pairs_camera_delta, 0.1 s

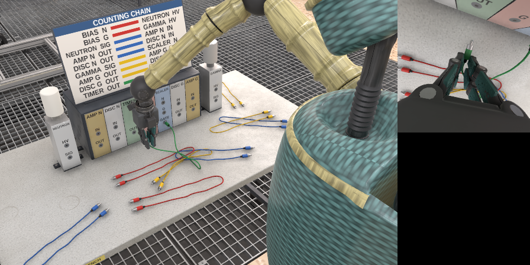R -189 31 1472, 0 78 63, 83 -35 44, 12. Camera 961, -3 -81 -59

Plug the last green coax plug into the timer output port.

position x=-14 y=-3 z=+11 rotation rx=+0.5 ry=-0.7 rz=+0.1 grip=-5
